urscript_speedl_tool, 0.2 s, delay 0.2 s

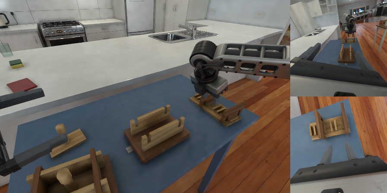R 248 311 433, 42 87 24, 49 0 -87, 40. L -193 190 208, 72 7 69, 62 38 -69, 110. Base. Camera 445, 0 57 82, 100 0 0

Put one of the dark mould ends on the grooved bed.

speedl(in_tool([0.143, 0.070, 0.113, -0.02, 0.07, 0.03]), a=5) # right
rq_move(163) # right
speedl(in_tool([0.000, 0.000, 0.000, 0.00, 0.00, 0.00]), a=5) # left
rq_move(0) # left
set_base([0.000, 0.000, 0.00])
